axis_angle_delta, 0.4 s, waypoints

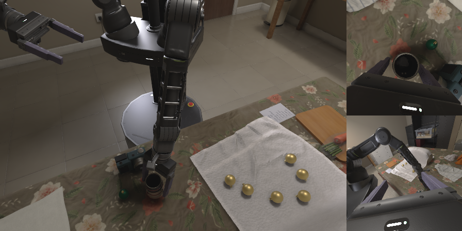R 476 -45 485, -14 90 -42, 99 13 -4, 110. L 616 259 43, 33 -9 -94, -27 -96 0, 92. Camera 897 462 798, -62 -26 -74, -36 93 -3

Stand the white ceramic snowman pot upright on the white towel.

right position: 0.0 0.0 0.0
left position: 0.5 -0.2 -1.0; rotation: 0.02 -1.00 0.03 0.2
